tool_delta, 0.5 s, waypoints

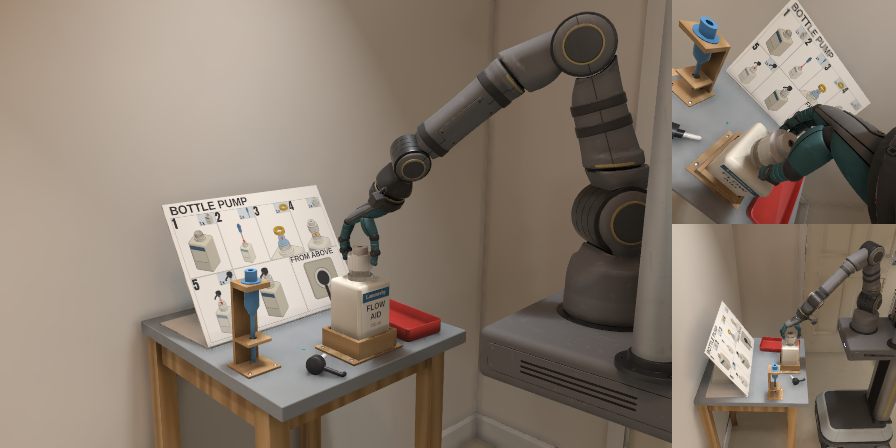R 44 280 1081, 1 100 -1, -70 1 72, 54, tips 13 5 105, 18 73 105, 4 72 105. Base. Camera 1263, 0 20 98, 100 0 0

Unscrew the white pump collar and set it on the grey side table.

R497504498499500627501t500500500i500500500m500500500 B500500500
